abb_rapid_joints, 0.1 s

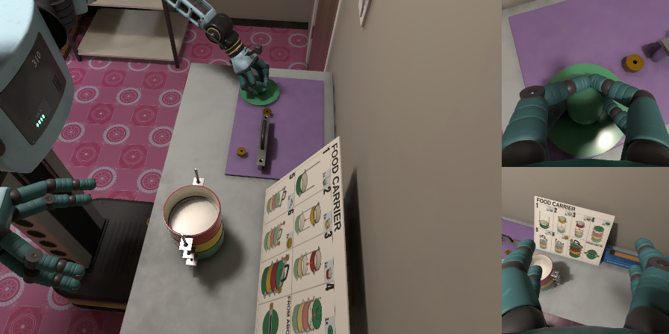R joints 7 64 59 140 -90 97 -75, 371 -344 453, 87 17 -46, 25 -96 12, 112, tips 19 -66 131, 19 66 131, -19 66 131, -19 -66 131. L joints 81 74 -110 93 -93 19 -93, 571 367 45, 63 -25 -73, -37 -93 0, 0, tips 19 10 125, 19 -2 122, -19 -29 131, -19 29 131. Torso joints 689. Base. Camera 616 -524 916, -5 55 -83, 100 10 0
T_ROB_R: MoveAbsJ [7.4,63.7,58.5,140.1,-90.3,96.9,-74.6], vmax, fine, tool0;
T_ROB_R: g_MoveTo 111.7;
T_ROB_R: Set_thumb [18.6,-65.8,131.2];
T_ROB_R: Set_index [18.6,65.7,131.2];
T_ROB_R: Set_middle [-18.6,65.7,131.2];
T_ROB_R: Set_ring [-18.6,-65.7,131.2];
T_ROB_L: MoveAbsJ [81.3,73.6,-109.9,92.9,-92.5,19.0,-92.7], vmax, fine, tool0;
T_ROB_L: g_MoveTo 0.0;
T_ROB_L: Set_thumb [18.9,10.0,125.1];
T_ROB_L: Set_index [18.6,-1.7,121.8];
T_ROB_L: Set_middle [-18.6,-28.7,130.9];
T_ROB_L: Set_ring [-18.6,28.7,130.9];
Set_torso [689.3];
Set_base [0.0,0.0,0.0];

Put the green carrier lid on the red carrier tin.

T_ROB_R: MoveAbsJ [7.4,63.6,58.6,140.1,-90.2,97.0,-74.6], vmax, fine, tool0;
T_ROB_L: MoveAbsJ [83.2,75.1,-109.0,95.4,-94.3,21.8,-90.6], vmax, fine, tool0;
T_ROB_L: g_MoveTo 33.9;
T_ROB_L: Set_thumb [18.9,24.9,130.9];
T_ROB_L: Set_index [18.6,-25.0,130.9];
T_ROB_L: Set_middle [-18.6,-23.7,130.9];
T_ROB_L: Set_ring [-18.6,23.6,130.9];
Set_base [-0.1,-0.1,0.0];
